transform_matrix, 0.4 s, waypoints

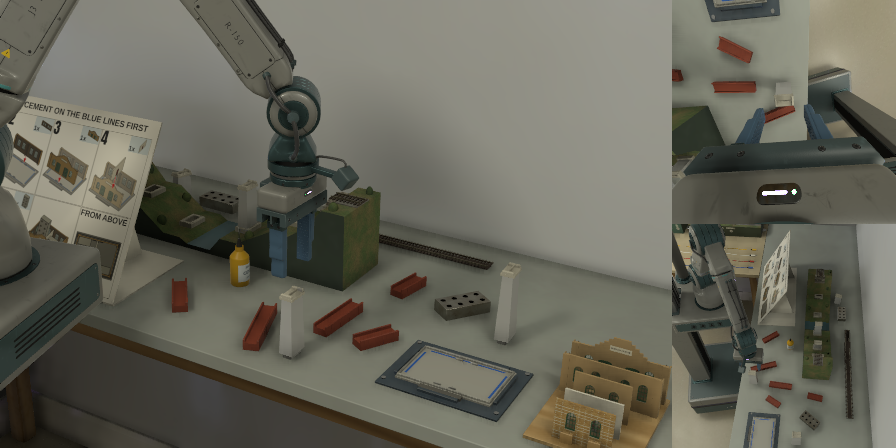R 219 -402 154, -1 1 -100, -98 21 1, 56. Camera -1038 -856 788, 88 27 -40, 30 -95 2
matrix: -0.208 -0.978 -0.006 0.219 -0.978 0.208 0.010 -0.402 -0.008 0.008 -1.000 0.154; gripper: 0.056

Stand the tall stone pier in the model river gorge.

matrix: -0.222 -0.975 -0.008 0.219 -0.975 0.222 0.005 -0.405 -0.003 0.009 -1.000 0.100
